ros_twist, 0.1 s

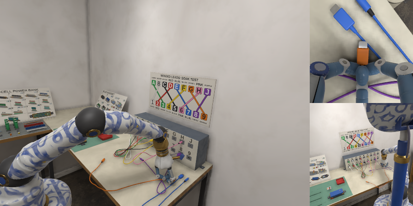R 583 -265 1, 15 -16 -98, -94 -32 -9, 3, tips 0 -10 134, 9 8 134, 7 -3 124. Base. Camera 30 -677 561, 70 67 -24, 70 -71 6

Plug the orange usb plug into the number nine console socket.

twist: {linear: {x: 0.000, y: 0.000, z: 0.000}, angular: {x: 0.00, y: 0.00, z: 0.00}}
gripper: {position: 0.000}
thumb: {thumb_x: 0.000, thumb_y: 0.010, thumb_z: -0.001}
index: {index_x: -0.016, index_y: -0.008, index_z: 0.002}
middle: {middle_x: 0.000, middle_y: 0.000, middle_z: 0.000}
cmd_vel: {linear: {x: 0.000, y: 0.000}, angular: {z: 0.00}}
